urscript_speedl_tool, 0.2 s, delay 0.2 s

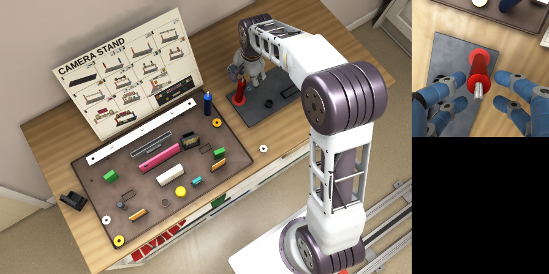R 131 965 552, 0 100 0, -78 0 63, 34, tips 18 -25 147, 18 25 147, -18 24 147, -18 -25 147. Camera 1097, 0 94 34, 100 0 0

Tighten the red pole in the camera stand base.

speedl(in_tool([-0.007, -0.007, 0.000, 0.00, 0.00, 0.07]), a=5)
rq_move(190)
set_thumb([0.000, 0.009, 0.000])
set_index([0.000, -0.012, -0.001])
set_middle([0.000, -0.012, 0.000])
set_ring([0.000, 0.010, 0.000])
